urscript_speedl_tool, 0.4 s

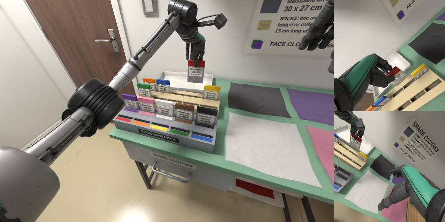R 278 102 257, 0 100 0, 34 0 94, 96, tips 15 -12 123, 21 106 124, 4 106 125, -13 107 122, -28 104 102. L 108 222 550, 2 100 8, -49 8 -87, 3, tips 17 -37 124, 23 -57 125, 4 -54 125, -12 -51 121, -28 -53 109. Base. Head 20 30. Camera 1231, -5 66 75, 100 7 0

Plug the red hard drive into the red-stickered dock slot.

speedl(in_tool([0.000, 0.000, 0.000, 0.00, 0.00, 0.00]), a=5) # right
rq_move(0) # right
set_thumb([0.000, 0.000, 0.000]) # right
set_index([0.000, 0.000, 0.000]) # right
set_middle([0.000, 0.000, 0.000]) # right
set_ring([0.000, 0.000, 0.000]) # right
set_little([0.000, 0.000, 0.000]) # right
speedl(in_tool([-0.106, 0.143, -0.069, -0.01, 0.01, 0.00]), a=5) # left
rq_move(255) # left
set_thumb([0.000, 0.000, 0.000]) # left
set_index([0.000, 0.000, 0.000]) # left
set_middle([0.000, 0.000, 0.000]) # left
set_ring([0.000, 0.000, 0.000]) # left
set_little([0.000, 0.000, 0.000]) # left
set_base([0.000, 0.000, 0.000])
set_head([0.00, 0.00])
